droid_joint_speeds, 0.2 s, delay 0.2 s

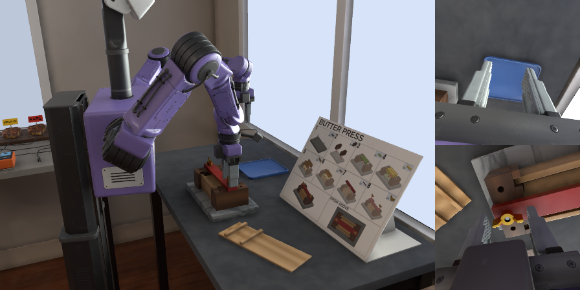R joints 145 16 45 125 117 58 47, 358 -62 114, 0 0 -100, -14 99 0, 54. L joints 146 63 36 103 -37 -101 -17, 480 362 181, 0 0 -100, 97 23 0, 44. Torso joints 728. Base. Camera 163 -1246 651, 13 93 -33, 99 -14 -3

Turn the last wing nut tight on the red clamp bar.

[0.00, 0.00, 0.00, 0.00, 0.00, 0.00, 0.00, 0.43, 0.00, 0.00, 0.00, 0.00, 0.00, 0.00, 0.00, 0.53, 0.000, 0.000, 0.000, 0.00]
